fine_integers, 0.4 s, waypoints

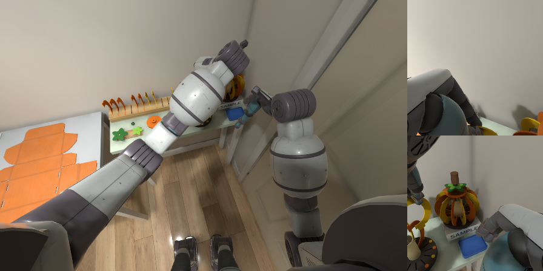R 537 -196 211, 12 46 -88, 88 -46 -12, 119, tips 21 -14 152, 30 130 154, 6 130 155. L 734 -66 223, 29 -11 -95, -53 -84 -6, 0, tips 21 -49 153, 25 -66 155, 9 -55 79. Base. Camera 116 -4 757, 51 -3 -86, -6 -100 0
53727,-19584,21091,-23759,-13846,-4937,11900,2129,-1356,15191,2995,12958,15361,574,13025,15452,73401,-6558,22297,29531,-8685,4876,0,2082,-4879,15282,2518,-6570,15482,887,-5511,7878,0,0,0

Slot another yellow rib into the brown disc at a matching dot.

53709,-19588,21140,-23757,-13849,-4950,11900,2124,-1353,15192,2996,12954,15362,572,13022,15453,72543,-5678,15482,29251,-8912,4836,0,2428,-6578,14682,2778,-4995,14854,887,-5609,7879,6,13,0
